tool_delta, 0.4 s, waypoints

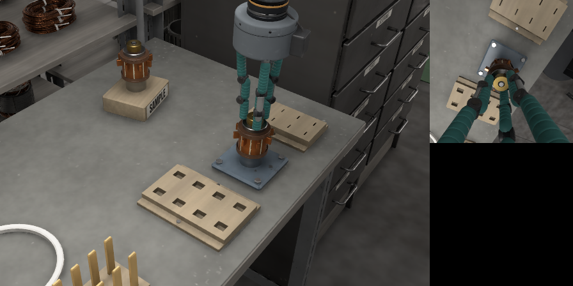R 97 570 800, 0 100 0, 83 0 56, 28. Camera 689, 3 62 78, 100 -4 0

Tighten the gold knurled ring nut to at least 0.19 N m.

R501501500500500528515
